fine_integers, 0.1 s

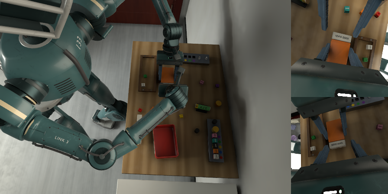R 418 202 51, -28 58 -76, 91 42 0, 70. L 387 248 30, 21 -45 -87, -91 -42 0, 57. Base. Camera 513 -245 841, -19 40 -90, 89 46 2
41795,20222,5147,-13476,-21096,-4887,7000,38666,24841,2995,23509,-15063,6271,5714,0,0,0

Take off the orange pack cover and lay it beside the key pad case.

41795,20222,4947,-13473,-21098,-4891,7000,39399,25108,2994,23504,-15071,6281,4746,-4,-21,0
